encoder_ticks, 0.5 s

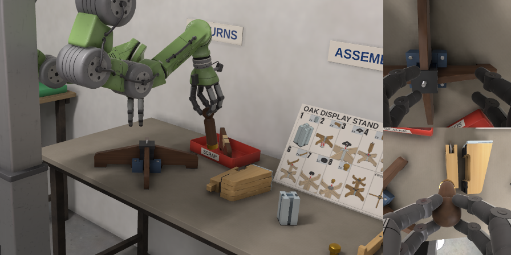R joints 0 -25 84 57 124 135 -140, 503 -223 279, 16 -10 -98, -5 -99 9, 11, tips 19 -12 145, 18 14 145, -18 16 146, -18 -17 146. L joints -15 -15 60 60 134 126 13, 492 96 176, 7 1 -100, 73 69 6, 69, tips 19 43 147, 18 -42 147, -18 -43 147, -18 43 147. Torso joints 833. Base. Camera -797 -1185 758, 74 59 -32, 63 -77 5
2047,1759,3000,2699,3458,3579,460,11,19,-12,145,18,14,145,-18,16,146,-18,-17,146,1880,1878,2732,2728,3568,3485,2196,69,19,43,147,18,-42,147,-18,-43,147,-18,43,147,833,0,0,2048

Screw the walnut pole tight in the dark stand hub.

1834,1868,2995,2558,3438,3646,410,0,18,-2,140,18,-5,136,-18,-6,136,-18,7,135,2088,1762,2819,2838,3561,3468,1991,70,19,43,147,18,-44,147,-18,-44,147,-18,43,147,833,0,0,2048
